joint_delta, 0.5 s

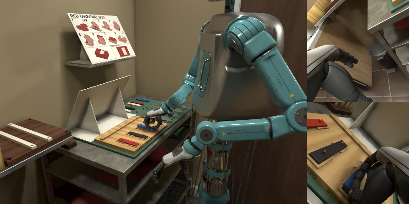R joints 14 18 -68 101 -27 -87 91, 349 -85 904, 15 -3 -99, 92 -36 15, 0, tips 19 37 106, 20 52 108, 6 45 63. L joints -34 29 2 118 15 -44 17, 270 330 904, 0 0 -100, -100 0 0, 96, tips 15 12 123, 21 -106 124, 4 -106 125. Torso joints 500. Base. Camera 347 1008 1432, -1 -95 -32, -100 1 0

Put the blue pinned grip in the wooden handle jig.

R493557515549546582502501t501506497i501494497m500500500 B500500500
